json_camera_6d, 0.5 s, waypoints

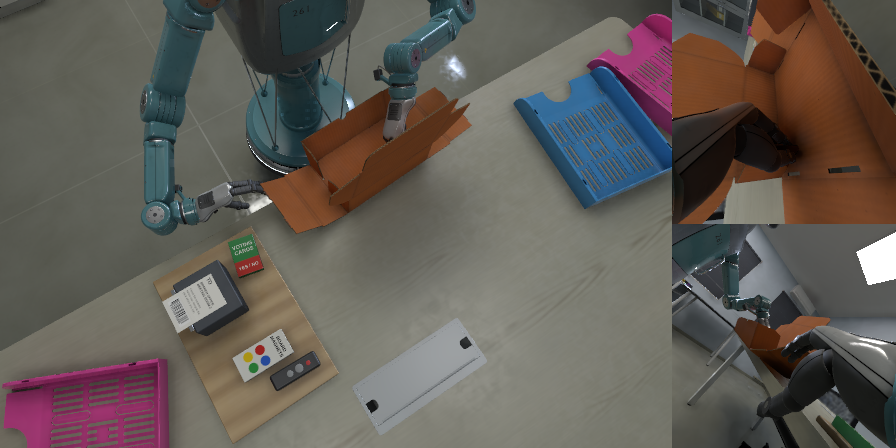R -204 -67 1063, 74 1 67, 61 -42 -67, 78, tips 15 0 125, 21 93 126, 4 93 125. L 173 -196 1105, 40 49 77, 42 -85 32, 0, tips 13 -39 124, 19 -51 125, 2 -51 125. Base. Camera 1744, 0 -33 -94
{"right": {"position": [-0.204, -0.067, 1.063], "rotation": [-0.273, -0.908, 0.319, 0.614, -0.420, -0.668], "gripper": 0.078, "thumb": [0.015, 0.000, 0.125], "index": [0.021, 0.093, 0.126], "middle": [0.004, 0.093, 0.125]}, "left": {"position": [0.173, -0.196, 1.105], "rotation": [-0.814, -0.200, 0.546, 0.423, -0.848, 0.319], "gripper": 0.000, "thumb": [0.013, -0.039, 0.124], "index": [0.019, -0.051, 0.125], "middle": [0.002, -0.051, 0.125]}, "base": [0.000, 0.000, 0.000]}

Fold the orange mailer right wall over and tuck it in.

{"right": {"position": [-0.163, -0.104, 1.015], "rotation": [-0.237, -0.935, 0.265, 0.543, -0.354, -0.761], "gripper": 0.078, "thumb": [0.015, 0.000, 0.125], "index": [0.021, 0.093, 0.126], "middle": [0.004, 0.094, 0.125]}, "left": {"position": [0.174, -0.194, 1.115], "rotation": [-0.813, -0.212, 0.541, 0.425, -0.853, 0.303], "gripper": 0.000, "thumb": [0.019, -0.069, 0.110], "index": [0.020, -0.034, 0.116], "middle": [0.005, -0.040, 0.119]}, "base": [0.000, 0.000, 0.000]}
